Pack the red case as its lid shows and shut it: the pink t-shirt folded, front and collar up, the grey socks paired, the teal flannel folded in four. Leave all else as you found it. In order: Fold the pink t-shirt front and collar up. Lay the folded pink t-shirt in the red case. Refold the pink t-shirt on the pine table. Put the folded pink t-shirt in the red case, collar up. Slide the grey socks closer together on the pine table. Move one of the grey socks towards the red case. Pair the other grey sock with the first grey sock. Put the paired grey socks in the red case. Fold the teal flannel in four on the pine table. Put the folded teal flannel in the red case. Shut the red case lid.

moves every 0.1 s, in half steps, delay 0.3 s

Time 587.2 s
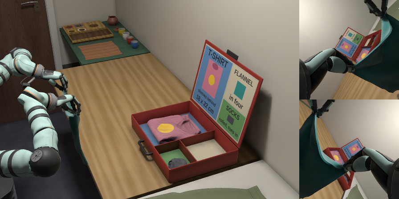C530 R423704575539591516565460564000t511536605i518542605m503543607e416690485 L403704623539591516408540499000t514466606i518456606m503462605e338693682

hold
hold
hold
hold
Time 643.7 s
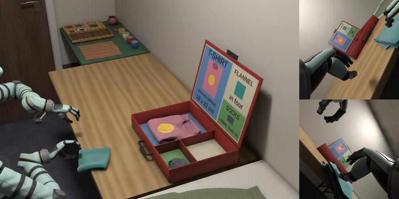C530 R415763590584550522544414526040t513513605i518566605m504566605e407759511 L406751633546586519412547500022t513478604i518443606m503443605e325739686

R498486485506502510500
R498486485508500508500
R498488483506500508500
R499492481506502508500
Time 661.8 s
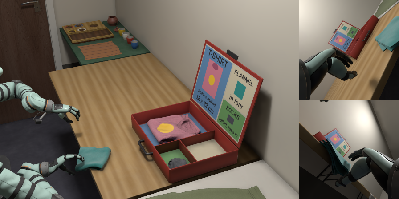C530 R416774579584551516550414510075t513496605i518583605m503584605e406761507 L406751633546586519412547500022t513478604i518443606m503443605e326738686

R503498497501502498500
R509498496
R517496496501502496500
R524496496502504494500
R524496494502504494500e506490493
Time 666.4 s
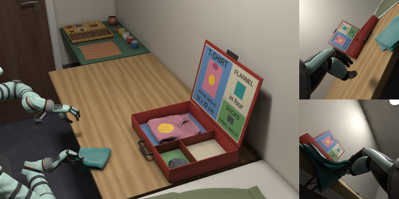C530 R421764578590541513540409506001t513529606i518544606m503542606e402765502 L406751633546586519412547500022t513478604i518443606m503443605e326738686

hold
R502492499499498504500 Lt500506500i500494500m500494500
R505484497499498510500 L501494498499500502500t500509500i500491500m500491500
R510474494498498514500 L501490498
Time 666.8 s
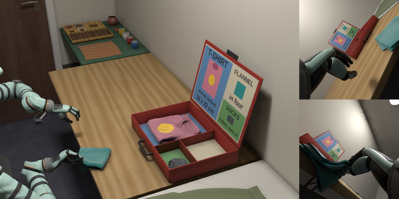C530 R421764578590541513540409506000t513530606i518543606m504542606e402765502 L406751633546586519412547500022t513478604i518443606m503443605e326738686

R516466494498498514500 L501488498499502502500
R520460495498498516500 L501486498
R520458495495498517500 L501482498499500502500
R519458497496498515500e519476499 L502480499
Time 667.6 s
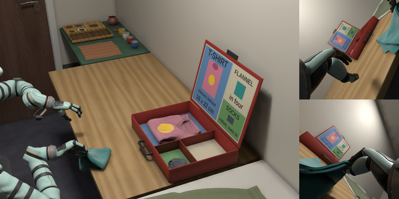C530 R428752576578561514560421511000t513529606i518543606m504542606e407758499 L408746632544588518410545501040t513487604i518434606m503434605e328734686

R517458505500490515500e520468495 L503472497
R517456505500490516500e519466497 L502474499499500504500
R518454503500490516500 L502470499
R517456505500490516500 L503470497499500502500
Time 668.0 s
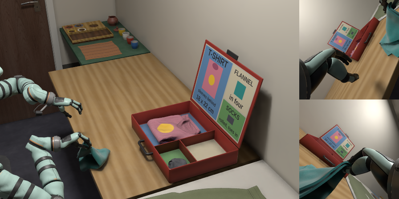C530 R432744577569570519568429516000t513529606i518543606m504542606e411752499 L409741632542589517410543501040t513487604i518434606m503434605e331731686

R517456505500490516500 L503472497498502501500
R515456504500490515500e517462496 L505472497497502503500
R514456504500490515500e517462498 L505472497
R512454503501492513500e514466504 L503470497499500502500
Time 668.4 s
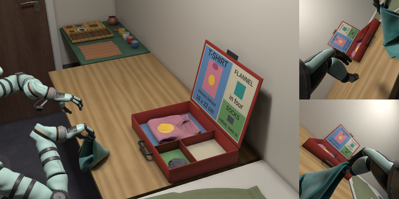C530 R436735579557578524575438522000t513529606i518543606m504541606e415745498 L410735632541590516409541501040t513487604i518434606m503434605e333726686

R509452506499492510500e513466507 L503472497499500502500
R508450510497492510500 L503474497499500502500
R507448512499492510500 L502474499499502502500
R507448514499492510500 L502476499499502502500
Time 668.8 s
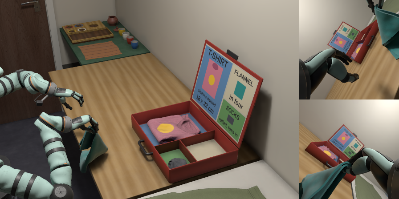C530 R439726580548584527580446527000t513529606i518543606m504541606e418737499 L411730631538591515408539501040t513487604i518434606m503434605e336722686

R504448516499492510500 L502478499499500502500
R502448515499492510500 L502482499499500502500
R502452515497492510500 L501482496499500502500
R501458513498494508500 L501484498499500502500
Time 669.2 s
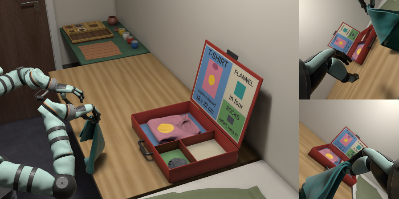C530 R441715584539588529582453533000t513529606i518543606m504541606e421729504 L412725631537592515407537501040t513487604i518434606m503434605e337719685

R501466511500494508500 L501486498499500502500
R500474508500494506500 L499490498
R499482504498496506500 L499494498
R498488501
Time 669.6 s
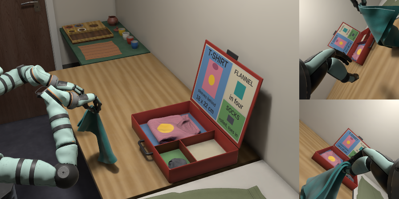C530 R442707587531591529583460538000t513529606i518543606m504541605e422722508 L413722631535592514407535501040t513487604i518434606m503434605e339716685

hold
hold
hold
hold
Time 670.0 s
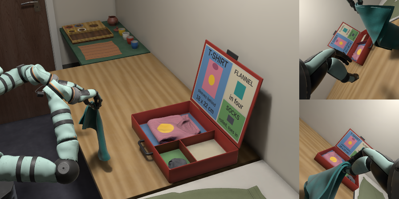C530 R442704588528592529584462540000t513529606i518543606m504541605e423719509 L413722631535593514406535501040t513487604i518434606m503434605e339716684

hold
hold
hold
hold
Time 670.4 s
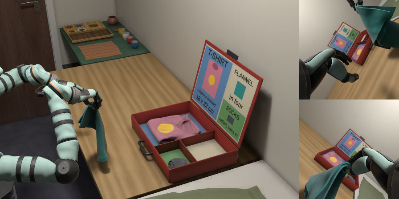C530 R442704588528592529584462539000t513529606i518543606m504541605e423719509 L413722631535593514406535501040t513487604i518434606m503434605e339716685

hold
hold
hold
hold
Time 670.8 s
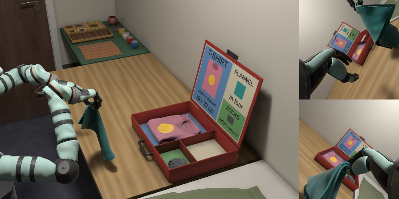C530 R442704588528592529584462539000t513529606i518542606m504541605e423719509 L413722631535593514406535501040t513487604i518434606m503434605e339716685

hold
hold
hold
hold
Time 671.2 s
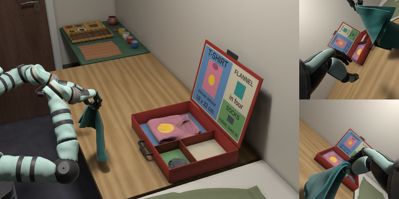C530 R442704588528592529584462539000t513529606i518542606m504541605e423719509 L413722631535593514406535501040t513487604i518434606m503434605e339716685

hold
hold
hold
hold
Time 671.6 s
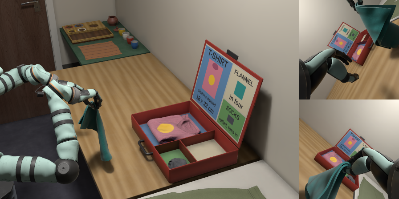C530 R442704588528592529584462539000t513529606i518542606m504541605e423719509 L413722631535593514406535501040t513487604i518434606m503434605e339716685

hold
hold
hold
hold
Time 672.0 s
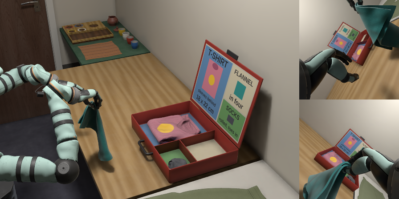C530 R442704588528592529584462539000t513529606i518542606m504541605e423719509 L413722631535593514406535501040t513487604i518434606m503434605e339716685

hold
hold
hold
hold
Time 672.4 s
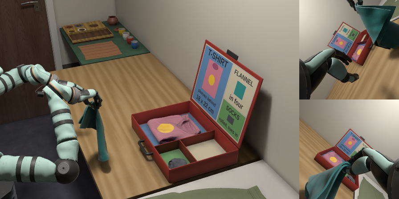C530 R442704588528592529584462539000t513529606i518542606m504541605e423719509 L413722631535593514406535501040t513487604i518434606m503434605e339716685

hold
hold
hold
hold
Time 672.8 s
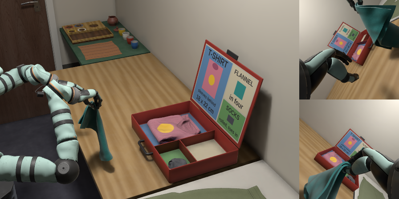C530 R442704588528592529584462539000t513529606i518542606m504541605e423719509 L413722631535593514406535501040t513487604i518434606m503434605e339716685

hold
hold
hold
hold
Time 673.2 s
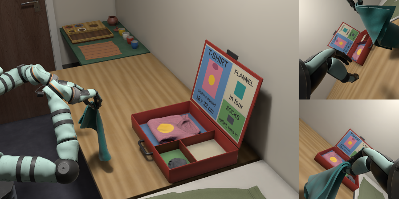C530 R442704588528592529584462539000t513529606i518542606m504541605e423719509 L413722631535593514406535501040t513487604i518434606m503434605e339716685

hold
hold
hold
hold
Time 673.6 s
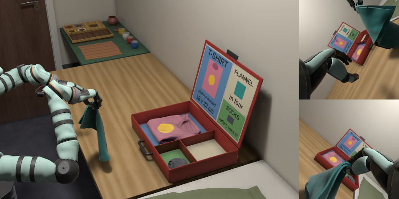C530 R442704588528592529584462539000t513529606i518542606m504541605e423719509 L413722631535593514406535501040t513487604i518434606m503434605e339716685

hold
hold
hold
hold
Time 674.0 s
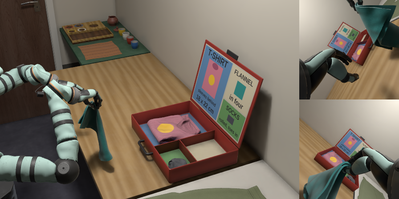C530 R442704588528592529584462539000t513529606i518542606m504541605e423719509 L413722631535593514406535501040t513487604i518434606m503434605e339716685

hold
hold
hold
hold
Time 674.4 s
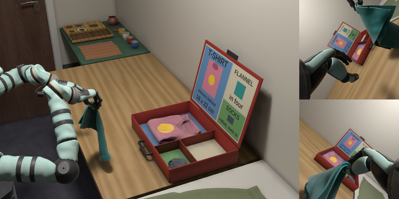C530 R442704588528592529584462539000t513529606i518542606m504541605e423719509 L413722631535593514406535501040t513487604i518434606m503434605e339716685

hold
hold
hold
hold
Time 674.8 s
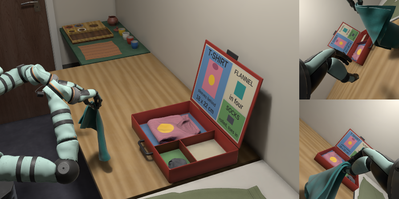C530 R442704588528592529584462539000t513529606i518542606m504541605e423719509 L413722631535593514406535501040t513487604i518434606m503434605e339716685

hold
hold
R490498497
R484498498
R473498499 L496498501502502501500
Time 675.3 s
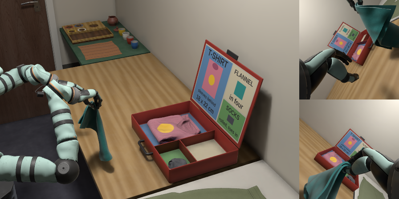C530 R442704588528592529584462539000t513529606i518542606m504541605e423719509 L413722631535593514406535501040t513487604i518434606m503434605e339716685

R461498498
R453500498 L498498501
R451502500 L498500501
R449502499 L495500503
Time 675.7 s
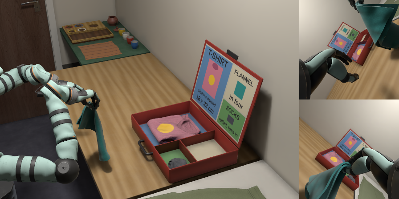C530 R437705588528591529584462539000t513529606i518542606m504541605e423718508 L412722631535593515406535502040t513487604i518434606m503434605e338716685

R447502499e502486507 L495500503501502498500
R451502500e502486509 L495500503
R456504501e501480504 L497502503
R467506500 L497502503
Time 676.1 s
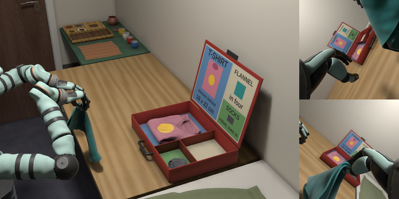C530 R427706588529591529584461539000t513529606i518542606m504541605e423713509 L412723632535592515406535503040t513487604i518434606m503434605e337717685

R475508500 L495502503502500499500
R484514500 L495502503
R490520499 L497502503
R494530500 L498504501500502500500
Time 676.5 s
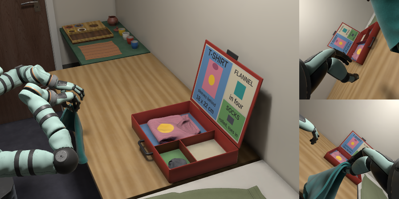C530 R419708588528591529584462539000t513529606i518542606m504541605e423708509 L412724633536592515407536503040t513487604i518434606m503434605e336718686

R494540500 L498504501
R494544500e500554500 L498504501501502498500
R494544498 L496502501
R496540499 L496502499
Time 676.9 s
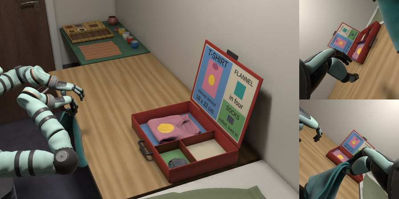C530 R417714588528591529584462539000t513529606i518542606m504541605e423713509 L411725634537592515407536504040t513487604i518434606m503434605e334719687

R498532499499500502500 L499504498
R502524501499500504500 L499506498502500499500
R508516502497502505500 L499504498
R517512505495504505500 L499506496501502498500
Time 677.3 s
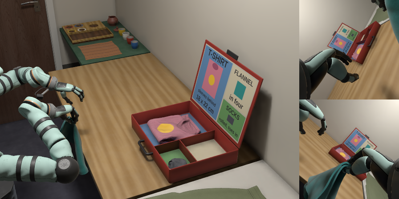C530 R416724589528592529584462539000t513529606i518542606m504541605e422722509 L411727634537591515407537505040t513487604i518434606m503434605e333720687

R527510507495502505500 L499508496501502498500
R535508509496502507500 L499510496503500497500
R539506508496502507500 L500512494
R543506509495502505500e495524505 L500512492501502498500
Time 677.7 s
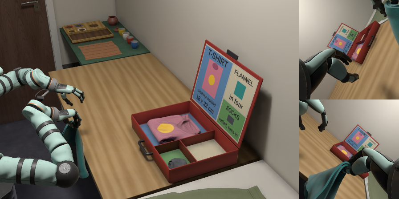C530 R420729590525593526586466539000t513529606i518542606m504541605e422725509 L411729634539591516408538506040t513487604i518434606m503434605e333722687

R547506510495504505500 L500512492501502498500
R547508510497504505500 L500514492503500497500
R545508510497502505500 L501516490
R544508507497502505500 L501516490501502498500
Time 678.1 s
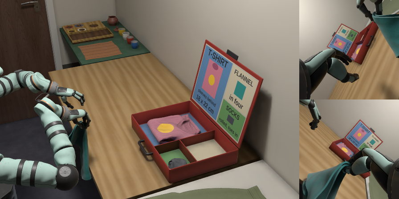C530 R429731592520596522588473539000t513529606i518542606m504541605e421728510 L412732633540590516409540507040t513487604i518434606m503434605e333725686

R542510507497504505500 L501514490501502498500
R538516504497504505500 L501514490
R539520502497502505500 L501514490501500496500
R541526500494504507500 L500514492
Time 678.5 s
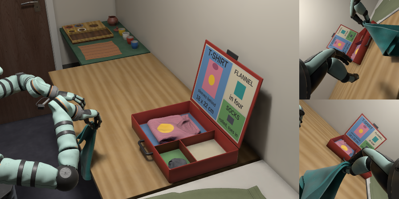C530 R440734594516597518590479538000t513529606i518542606m504541605e421730511 L412736631542589517409541508040t513487604i518434606m503434605e334729685

R544530499494504507500 L500514492502500499500
R544532497497504505500 L502512492502502499500
R543532495497504505500 L502510492
R540532496494504507500 L500510492501500498500
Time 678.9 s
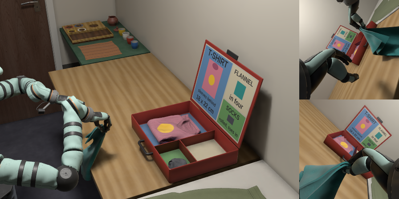C530 R449740595511599513592485536000t513529606i518542605m504541605e420731512 L413740630544588518410543509040t513487604i518434606m503434605e334732684

R538530495495504505500 L500508494
R532526496497504505500 L500506494501500498500
R526522496497502505500 L500504494
R519514497497502503500 L499502496502502499500
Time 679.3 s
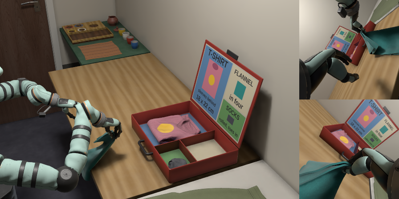C530 R459748594506599509594492534000t513529606i518542605m504541605e420733514 L414743628545588518411544510040t513487604i518434606m503434605e334735683

R511508497497502503500 L499500498
L497498497501500498500
hold
R499496498
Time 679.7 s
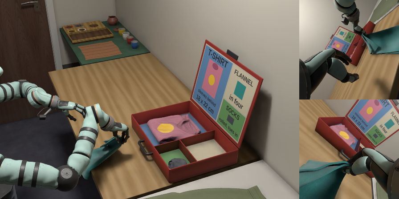C530 R465753593502600506595496532000t513529606i518542605m504541605e420734515 L414744628546587519411545511040t513487604i518434606m503434605e334736683

hold
hold
hold
hold
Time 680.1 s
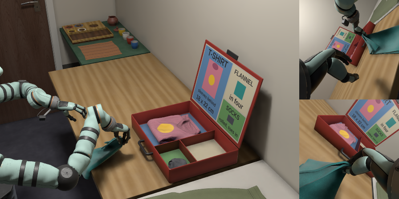C530 R465753593501600506595497532000t513529606i518542605m504541605e420734515 L414744627546586519411545511040t513487604i518434606m503434605e334736682

hold
R504502501499500502500
R510510503498500506500
R515518504496500507500
R522522504496500509500
R526526505496500509500
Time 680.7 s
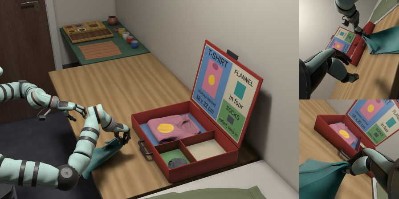C530 R466754593500600505595498532000t513529606i518542605m504541605e419733516 L414744627546586519411545511040t513487604i518434606m503434605e334736682

R524526504496502509500
R518518503496500507500
R512512501497500505500
hold
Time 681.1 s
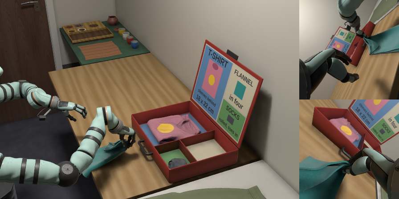C530 R471760595493600502595506532000t513529606i518542605m504541605e419733522 L414744627546587519411545511040t513487604i518434606m503434605e334736682

hold
hold
hold
hold
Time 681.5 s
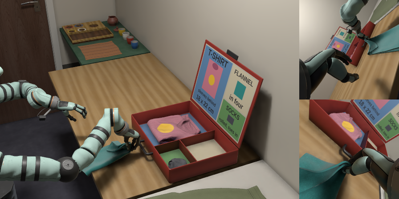C530 R474763595489599500594511531000t513529606i518542605m504541605e419732524 L414744627546587519411545511040t513487604i518434606m503434605e334736682

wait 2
R497496497i497474484
R493496496t503533484i498483491m500494495
R491494496t501509495i500503498m499509499
R490492497t500491498i500516500m499518500
R490492497t500487499i500519500m500515500
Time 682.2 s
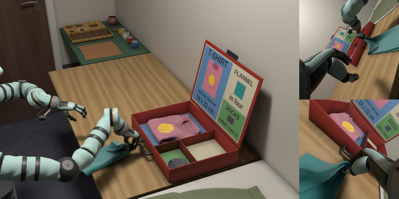C530 R473763595489599500594510531000t513529606i518542606m504541605e419732524 L414744627546587519411545511040t513487604i518434606m503434605e334736682

R493492496t500485500i499517500m500512501
R493492496t500493500i500506499m500505500
R490490497t500499500i500500499
R491490496i500498500
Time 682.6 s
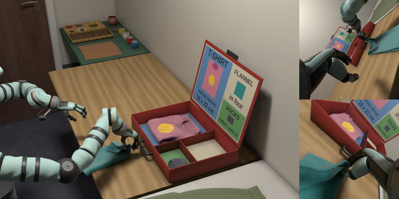C530 R472762594489599500594510531028t513519604i518561606m503559605e419732523 L414744627546587519411545511040t513487604i518434606m503434605e334736682

R493490496
R495484497501498498500
R497472497500496494500
R501460498500494492500
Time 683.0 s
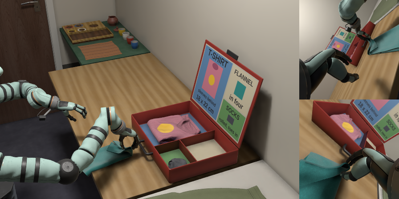C530 R470761594489599500594510531030t513518604i518561605m503561605e419732522 L414744627546587519411545511040t513487604i518434606m503434605e334736682

R501452498501494490500
R501452498501494490500
R499460498501492488500
R494472492501488488500
